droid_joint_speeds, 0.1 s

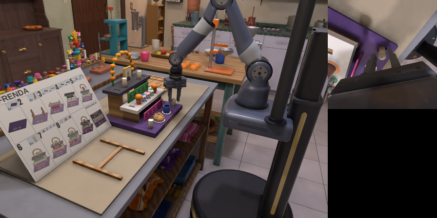R joints -12 39 103 1 38 56, 442 84 71, -1 0 -100, -70 -72 0, 36. Torso joints 502. Base. Camera -2 1199 595, 37 -82 -44, -90 -43 4

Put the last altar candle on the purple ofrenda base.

[-0.04, -0.51, 0.15, -0.01, 0.35, 0.05, 0.67, -0.001, 0.000, 0.000, 0.00]
